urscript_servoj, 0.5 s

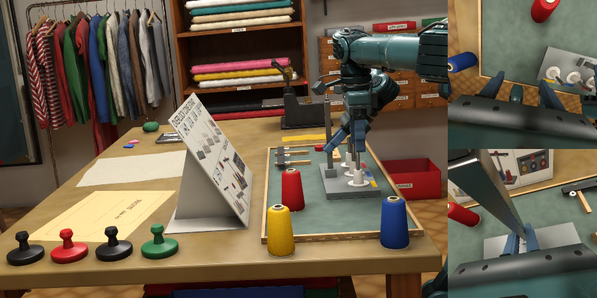R joints 97 21 -111 127 -140 87 -66, 437 -45 106, 71 0 -70, 1 -100 0, 13. L joints 103 46 -95 119 -80 90 -108, 386 161 167, 0 1 -100, 0 -100 -1, 72. Torso joints 428. Base. Camera 539 1387 476, 12 -96 -24, -99 -10 -10
servoj([1.6902, 0.3712, -1.9427, 2.2118, -2.4388, 1.5171, -1.1562]) # right
rq_move(224) # right
servoj([1.8013, 0.8036, -1.6599, 2.0682, -1.3975, 1.5691, -1.8824]) # left
rq_move(87) # left
set_torso([0.428])
set_base([0.000, 0.000, 0.0000])

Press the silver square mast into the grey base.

servoj([1.6430, 0.3589, -1.9872, 2.1830, -2.5024, 1.4980, -1.1349]) # right
rq_move(255) # right
servoj([1.7998, 0.8015, -1.6604, 2.0607, -1.3970, 1.5697, -1.8879]) # left
